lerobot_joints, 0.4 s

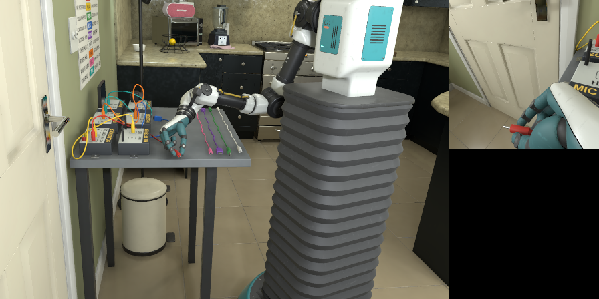R joints 6 14 99 51 -62 15, 494 -162 875, 2 71 -70, 100 -2 0, 2, tips 16 34 124, 16 58 126, 6 44 66, -10 41 59, -22 40 53. Torso joints 415. Base. Camera 914 994 1338, -43 -84 -34, -90 44 6
{"j1.pos": 6.3, "j2.pos": 14.0, "j3.pos": 98.8, "j4.pos": 51.2, "j5.pos": -61.7, "j6.pos": 14.5, "grip.pos": 2, "thumb_x.pos": 15.5, "thumb_y.pos": 34.3, "thumb_z.pos": 124.4, "index_x.pos": 16.3, "index_y.pos": 57.8, "index_z.pos": 126.1, "middle_x.pos": 6.3, "middle_y.pos": 44.2, "middle_z.pos": 66.0, "ring_x.pos": -9.9, "ring_y.pos": 41.3, "ring_z.pos": 58.9, "little_x.pos": -21.5, "little_y.pos": 40.4, "little_z.pos": 53.3, "t1.pos": 415.4, "forward.pos": 0.0, "left.pos": 0.0, "turn_left.pos": 0.0}

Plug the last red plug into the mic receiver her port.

{"j1.pos": 6.6, "j2.pos": 13.9, "j3.pos": 100.2, "j4.pos": 49.8, "j5.pos": -62.9, "j6.pos": 15.2, "grip.pos": 0, "thumb_x.pos": 16.9, "thumb_y.pos": 41.5, "thumb_z.pos": 122.8, "index_x.pos": 17.2, "index_y.pos": 50.7, "index_z.pos": 123.9, "middle_x.pos": 6.3, "middle_y.pos": 44.2, "middle_z.pos": 67.0, "ring_x.pos": -9.9, "ring_y.pos": 41.5, "ring_z.pos": 59.7, "little_x.pos": -21.3, "little_y.pos": 40.1, "little_z.pos": 54.0, "t1.pos": 415.4, "forward.pos": 0.0, "left.pos": 0.0, "turn_left.pos": 0.0}
